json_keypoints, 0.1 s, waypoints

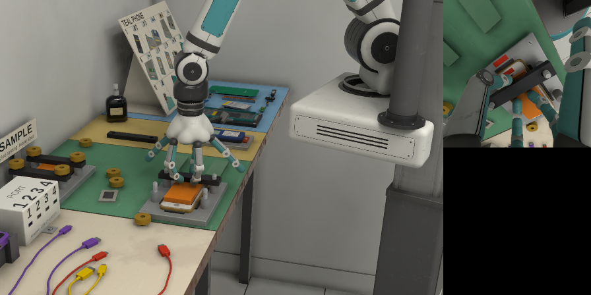R 382 248 54, 0 0 -100, -30 96 0, 38, tips 0 -27 146, 111 -36 130, 16 21 147, -15 22 146, -110 -36 131. Base. Camera -336 1358 654, 46 -80 -37, -86 -51 3
{"arm": {"points": [381.8, 248.3, 173.5, 390.7, 220.5, 53.6, 373.6, 275.7, 53.5], "thumb": [0.0, -27.3, 146.5], "index": [111.4, -36.2, 130.5], "middle": [15.9, 21.5, 146.5], "ring": [-15.5, 21.5, 146.1], "little": [-110.1, -35.9, 131.5]}, "base": [0.0, 0.0, 0.000]}

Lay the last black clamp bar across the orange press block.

{"arm": {"points": [393.4, 240.5, 205.1, 399.8, 206.7, 85.3, 387.6, 273.7, 85.0], "thumb": [0.0, -32.2, 146.5], "index": [111.9, -36.3, 129.9], "middle": [18.4, 25.5, 146.5], "ring": [-18.4, 26.5, 146.1], "little": [-111.2, -36.1, 130.4]}, "base": [-0.2, 0.0, 0.000]}
